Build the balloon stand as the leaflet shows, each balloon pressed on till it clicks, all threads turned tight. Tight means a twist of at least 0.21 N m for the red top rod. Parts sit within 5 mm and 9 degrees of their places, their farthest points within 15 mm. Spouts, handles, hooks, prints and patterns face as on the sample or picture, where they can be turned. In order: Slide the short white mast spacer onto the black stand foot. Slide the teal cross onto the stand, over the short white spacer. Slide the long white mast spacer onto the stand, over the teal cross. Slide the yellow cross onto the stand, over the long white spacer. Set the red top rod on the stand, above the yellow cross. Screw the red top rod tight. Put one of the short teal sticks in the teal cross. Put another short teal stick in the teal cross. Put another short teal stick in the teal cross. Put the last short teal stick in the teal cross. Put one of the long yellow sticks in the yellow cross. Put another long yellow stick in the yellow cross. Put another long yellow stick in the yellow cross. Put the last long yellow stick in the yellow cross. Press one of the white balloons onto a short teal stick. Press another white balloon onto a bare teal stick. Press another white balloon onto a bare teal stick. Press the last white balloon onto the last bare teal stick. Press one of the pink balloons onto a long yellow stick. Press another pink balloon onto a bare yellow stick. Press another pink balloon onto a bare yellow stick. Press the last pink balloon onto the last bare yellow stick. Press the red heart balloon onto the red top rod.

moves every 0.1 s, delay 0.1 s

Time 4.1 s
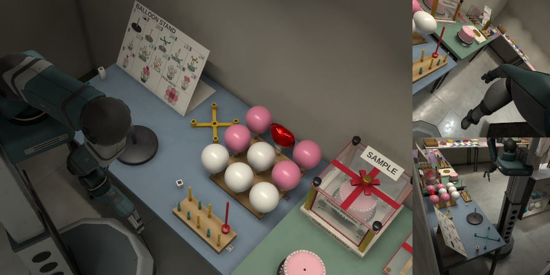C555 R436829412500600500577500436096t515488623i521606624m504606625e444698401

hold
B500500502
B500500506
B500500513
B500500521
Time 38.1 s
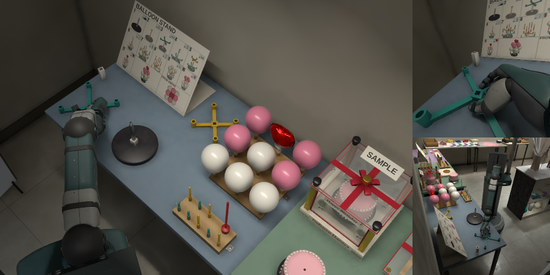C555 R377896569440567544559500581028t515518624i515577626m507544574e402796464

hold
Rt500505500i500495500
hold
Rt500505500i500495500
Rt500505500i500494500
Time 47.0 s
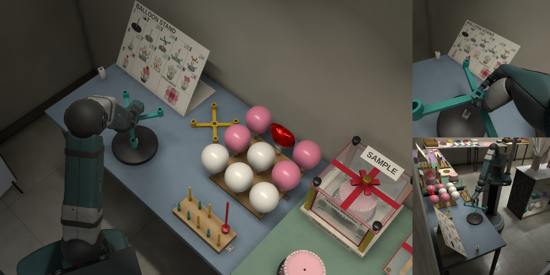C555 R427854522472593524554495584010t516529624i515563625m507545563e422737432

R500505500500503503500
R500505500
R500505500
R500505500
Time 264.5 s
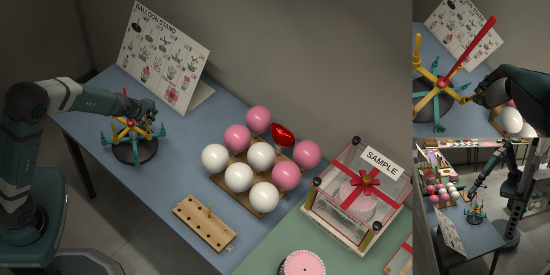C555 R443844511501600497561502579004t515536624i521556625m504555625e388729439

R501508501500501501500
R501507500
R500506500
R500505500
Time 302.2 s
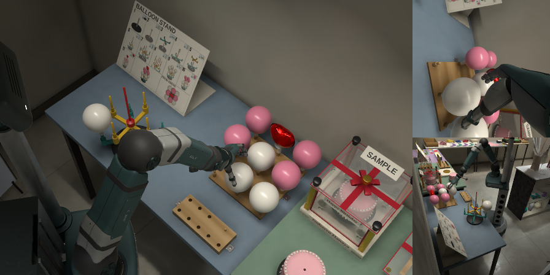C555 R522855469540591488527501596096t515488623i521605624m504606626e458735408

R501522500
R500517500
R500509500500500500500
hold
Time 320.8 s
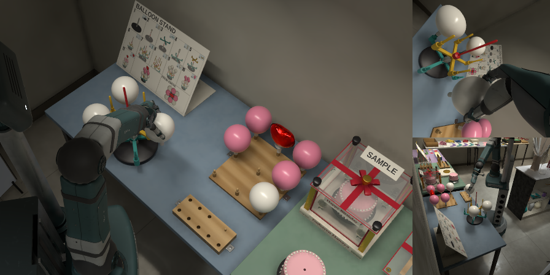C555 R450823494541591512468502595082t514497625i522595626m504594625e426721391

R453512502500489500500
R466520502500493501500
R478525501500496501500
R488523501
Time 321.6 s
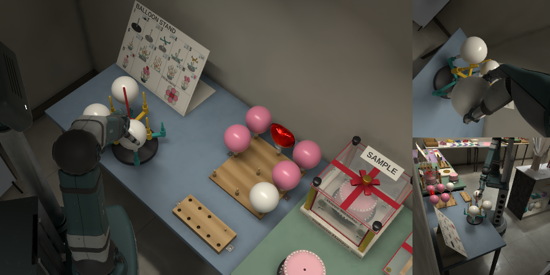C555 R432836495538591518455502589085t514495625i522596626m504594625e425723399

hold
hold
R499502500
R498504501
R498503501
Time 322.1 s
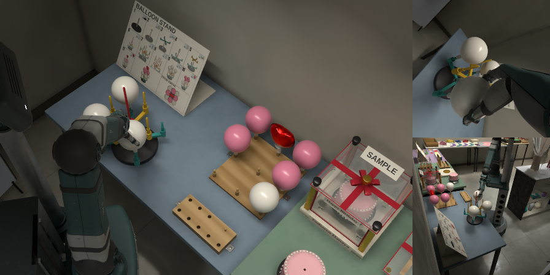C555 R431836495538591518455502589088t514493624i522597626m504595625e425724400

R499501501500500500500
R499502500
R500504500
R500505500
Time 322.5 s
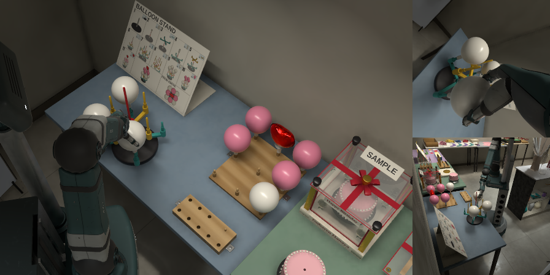C555 R431838495538591518455501589089t514492624i522598626m504596625e424724401

R500506500
R500506499
R500506499
R500504500
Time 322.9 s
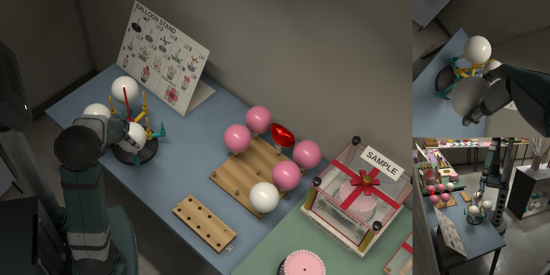C555 R431840495538591518455501589089t514492624i522598626m504596625e425725403

R500502500
hold
hold
R500503500t501517503i499489501m501494501
R500506500t502529502i498482501m501490500
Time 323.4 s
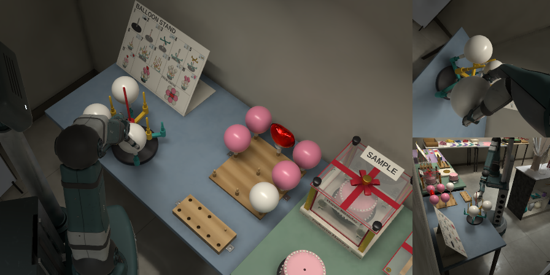C555 R431841495538591518455501589089t514492624i522598626m504596625e425725404

R500507500t502538501i498476501m501487500
R500506500t502538501
R499508499i499476501
R499510499
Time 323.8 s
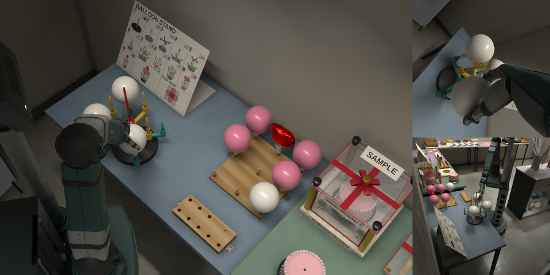C555 R431843495538591518455501589088t513494624i521598626m503596625e425726406

R500512499t505538501
R500515499t505539500i500475501m501487499
R500517499
R500518499
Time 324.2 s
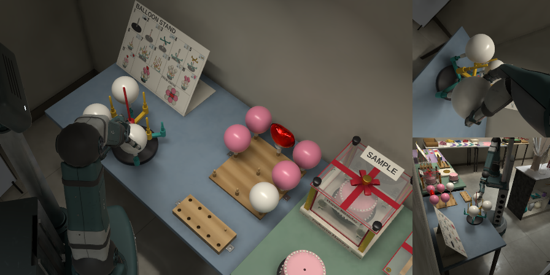C555 R431843496538590519455500589088t508493624i520598625m503596625e425726407

hold
R500517498
hold
hold
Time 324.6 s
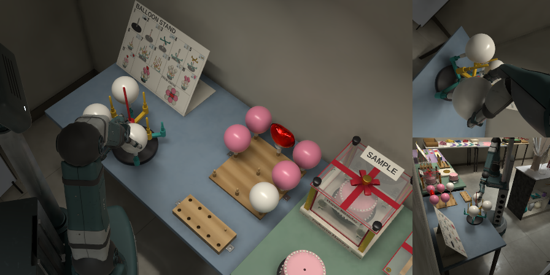C555 R431844496538590520455499589088t505494623i520598625m502597625e425726407

R500511497t505519503i500488501m501493500
R500505497t501500500i500499500m500499500
R500499499t500497500i500502500m500502500
R501493499t500496499i500503500m500503500
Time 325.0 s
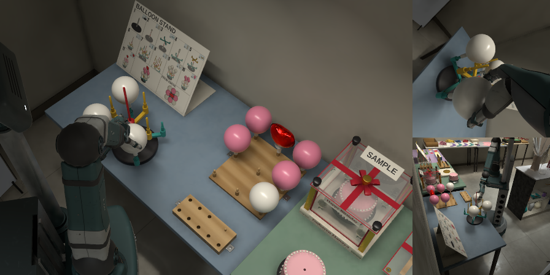C555 R430844495538591518455501589093t505491623i520600625m502598624e425726406

R501489500t503495499i500506499m501510500
R500487500t506497500i501505499m501508501
R500483500t507498501m502505501
R500479500t506500501m501500500
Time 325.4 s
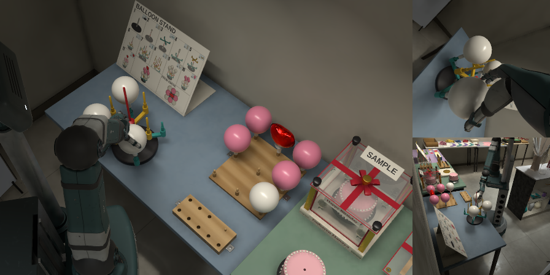C555 R431838495538591518455501589096t510487622i521605624m503607625e425724401

R500481499
R500487499t503500500
R500494500
Rt501500500
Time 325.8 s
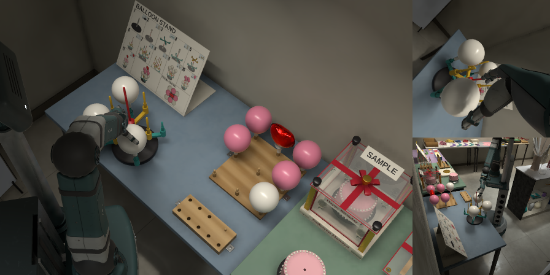C555 R431832495538591518455501589096t515488623i521606624m504606625e424723397

hold
hold
hold
R500500500
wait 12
R500494500
R502487500
R507480497500501500500
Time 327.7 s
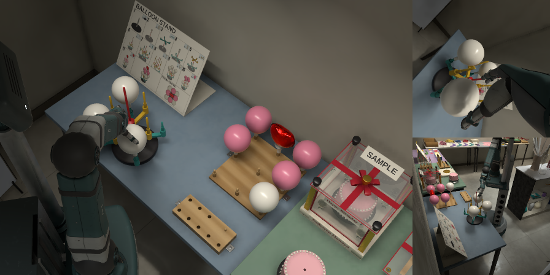C555 R431830495538591518455501589096t515488623i521606624m504606625e424722395

R515478494500503499500
R527483489501505499500
R538490485501508499500
R546498481501510498500
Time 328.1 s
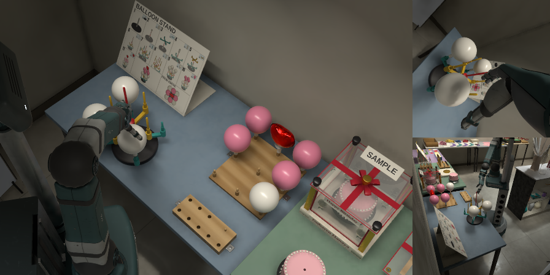C555 R439823492540590516460501592096t515488623i521606624m504606625e425720387

R551504480501511498500
R553508479501511498500
R554510479501512497500
R554510479500512497500
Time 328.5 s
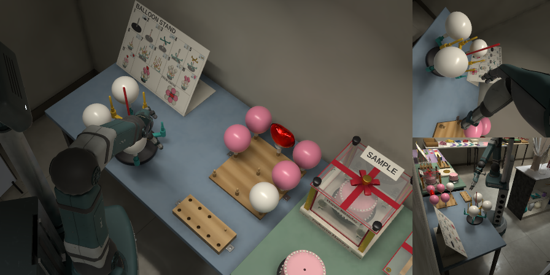C555 R459824483544589511475500597096t515488623i521606624m504606625e427720385

R555511478500512497500
R555511478500512497500
R555511478500512497500
R554510478500512497500
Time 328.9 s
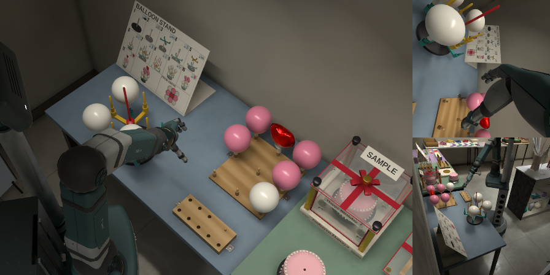C555 R481829474548588503492500600096t515488623i521606624m504606625e432721388

R555511478500511497500
R555511478500511497500
R554511478500511497500
R554510477500510496500
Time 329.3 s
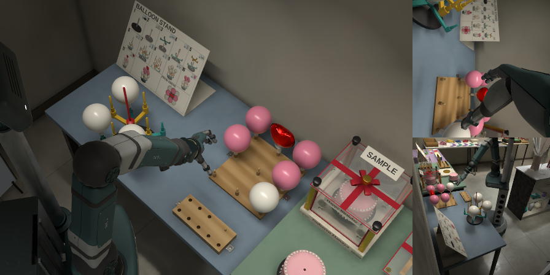C555 R506834465551586494511500599096t515488623i521606624m504606625e440723392

R554511477500510496500
R554513478500510497500
R552516478499509497500
R548521480499507497500
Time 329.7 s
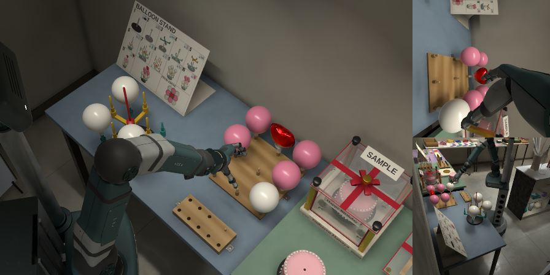C555 R526838457553584488523500597096t515488623i521606624m504606625e451727396

R542526482499506498500
R530530487500505498500
R519532492
R509531496500501499500
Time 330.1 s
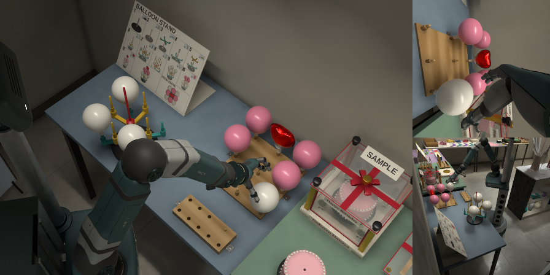C555 R541850450554582482531500595096t515488623i521606624m504606625e464735401

R503529498
R500523499
R500517499
R500509500
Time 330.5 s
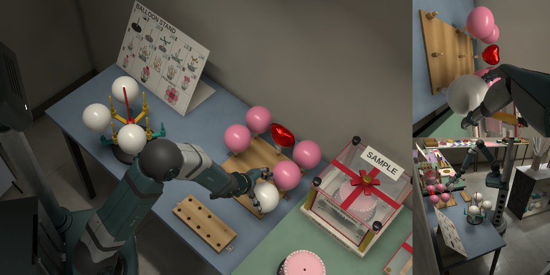C555 R542861450554582482532500595096t515488623i521606624m504606625e470741405

R500503500
hold
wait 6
R501499500t500510501i500490501m500494500
R501498500
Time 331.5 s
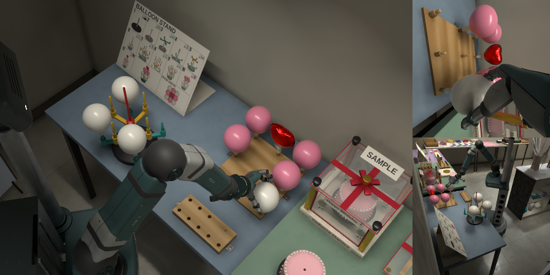C555 R542862450554582482532500595096t515488623i521605624m504606625e470741405

Rt500509501i500492501m500494500
Rt500502501i500499501m500494500
R500500500m500494500
Rm500499501
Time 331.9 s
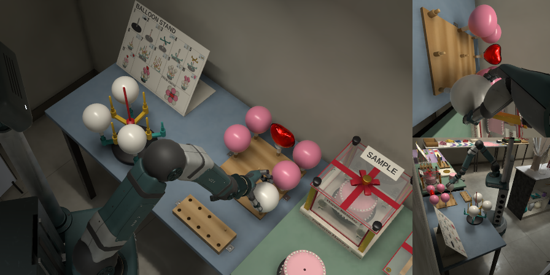C555 R542862450554582482532500595091t515493624i521600625m504598625e470741405

Rt500509501i500494501
Rt500514502i500492501m501498500
Rt500516502i500489502m501495500
R500500500
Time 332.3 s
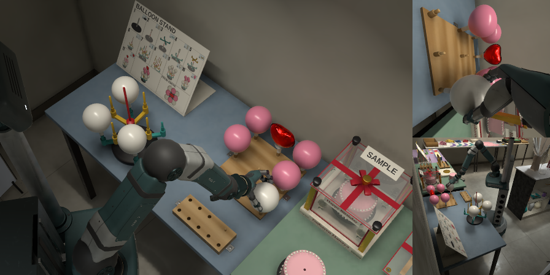C555 R542862450554582482532500595087t515496624i522599625m504597625e470741405

R500499500m500496500
R500494500i499490501
R500487500t501513501
R499479500
R498473502500499500500
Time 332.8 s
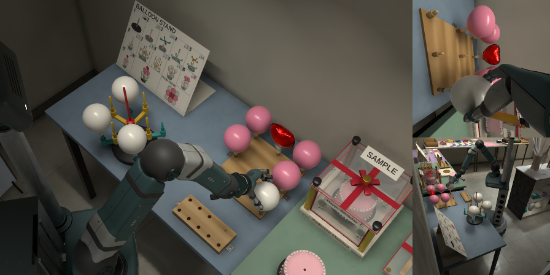C555 R542858450554582482532500595084t515498625i521597625m504596625e467738403

R493470506500498500500
R486470512500496500500
R476472520500494500500
R468475528500491500500
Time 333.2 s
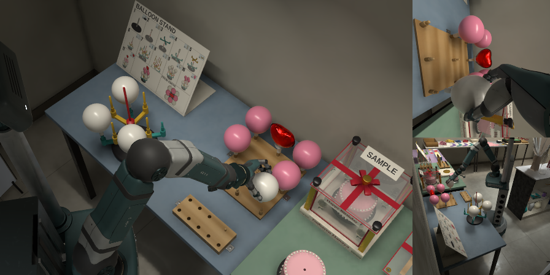C555 R538845454555582484528500596082t515499625i521597625m504596625e458731400

R463480533500490500500
R461486534500489501500
R459488535500489501500t501512501i500490501m500496500
R459489536500489500500
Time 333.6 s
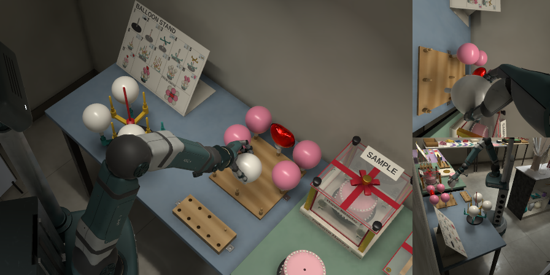C555 R523838467557582492513500599082t515499625i521597625m504595625e449727400

R459490537500488500500
R458490537500488500500
R458489537500489500500
R458489537500489501500
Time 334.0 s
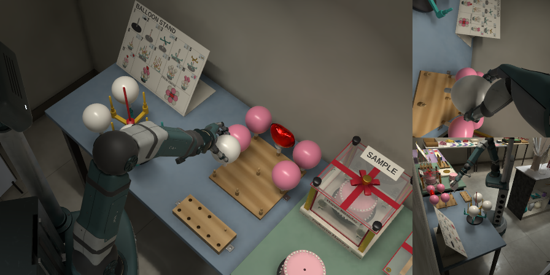C555 R506833483558582502496500600081t515499625i521596625m504594625e442726401

R458490536500489501500
R458490536500489500500
R458490536501489500500
R458490536501490500500
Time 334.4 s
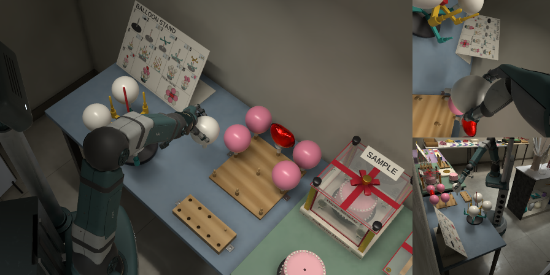C555 R488828498557582511480501598080t515499625i521596625m504594625e438726404

R458490537500490501500
R458491536500490501500
R457493536500490500500
R458496535501491500500
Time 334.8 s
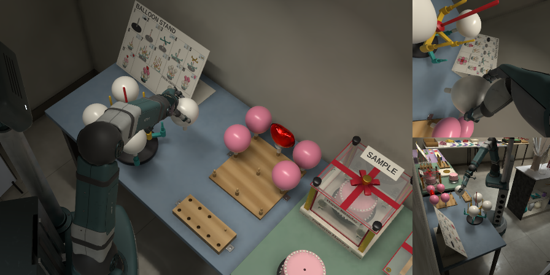C555 R471824514554582519466501594080t515499625i521596625m504594625e434728410

R463503531501492500500
R470510526500494500500
R478518518500496500500
R486522510501497500500
